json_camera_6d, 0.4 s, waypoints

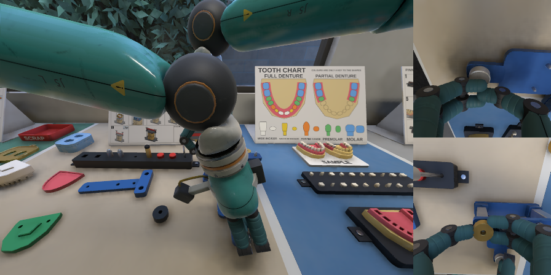R 7 40 325, 0 89 47, 100 -4 7, 15, tips 0 -18 129, 12 14 130, -12 16 130. L 74 153 238, 35 83 43, 1 -46 89, 0, tips 0 2 127, 12 -2 128, -12 -2 130. Base. Head 0 28. Camera 1071, 0 -88 -47
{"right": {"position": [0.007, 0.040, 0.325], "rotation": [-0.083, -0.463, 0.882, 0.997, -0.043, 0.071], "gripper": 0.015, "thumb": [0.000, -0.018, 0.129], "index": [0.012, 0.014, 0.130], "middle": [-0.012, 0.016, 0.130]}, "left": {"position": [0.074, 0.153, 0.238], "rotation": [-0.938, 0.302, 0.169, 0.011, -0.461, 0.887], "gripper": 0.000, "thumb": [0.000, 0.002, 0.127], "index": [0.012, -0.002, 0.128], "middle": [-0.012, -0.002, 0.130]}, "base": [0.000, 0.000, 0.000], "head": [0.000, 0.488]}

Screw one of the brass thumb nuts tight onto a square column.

{"right": {"position": [0.009, 0.040, 0.325], "rotation": [0.748, -0.307, 0.589, 0.664, 0.348, -0.662], "gripper": 0.001, "thumb": [0.000, -0.006, 0.122], "index": [0.012, 0.005, 0.125], "middle": [-0.012, 0.005, 0.125]}, "left": {"position": [0.074, 0.155, 0.240], "rotation": [-0.938, 0.303, 0.169, 0.011, -0.462, 0.887], "gripper": 0.000, "thumb": [0.000, -0.003, 0.124], "index": [0.012, 0.002, 0.127], "middle": [-0.012, 0.003, 0.127]}, "base": [0.000, 0.000, 0.000], "head": [0.001, 0.488]}
